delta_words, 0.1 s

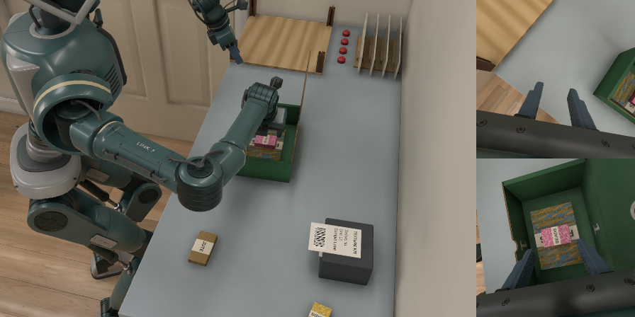R 73 903 965, 8 90 43, 98 1 -20, 67. L -3 851 1243, 40 91 9, 21 0 -98, 40. Base. Camera 995, 0 72 69, 100 0 0

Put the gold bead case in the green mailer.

R left 10 up 27 near 37 tipnear 1 cw 5 tipleft 2 L right 0 B500500500
